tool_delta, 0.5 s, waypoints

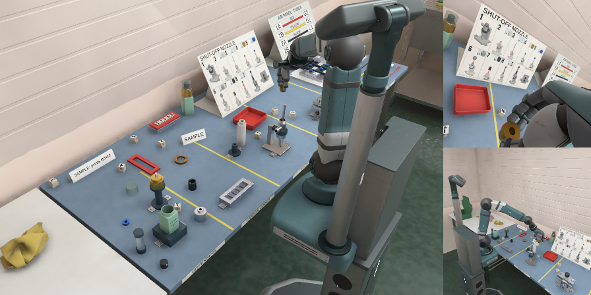R 243 787 1446, 0 100 1, -13 -1 99, 21, tips 15 29 124, 24 66 125, 6 65 125. Base. Camera 1058, 0 60 80, 100 0 0

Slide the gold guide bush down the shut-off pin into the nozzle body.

R505443514501500498486t501512497i499493498m500494498 B500500500
